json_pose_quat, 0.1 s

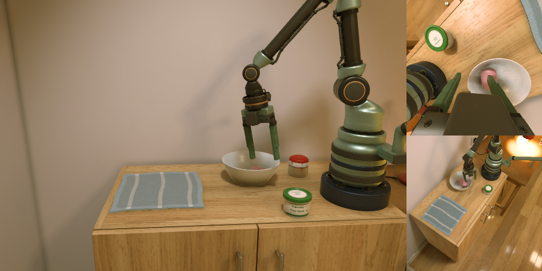R 241 -62 105, -19 5 -98, 75 -64 -17, 63. Camera 473 793 409, -7 -96 -27, -100 7 0
{"arm": {"position": [0.241, -0.062, 0.105], "rotation": [0.061, -0.901, -0.422, 0.074], "gripper": 0.063}}

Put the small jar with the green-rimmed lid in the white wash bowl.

{"arm": {"position": [0.227, -0.016, 0.112], "rotation": [0.041, -0.934, -0.342, 0.093]}}
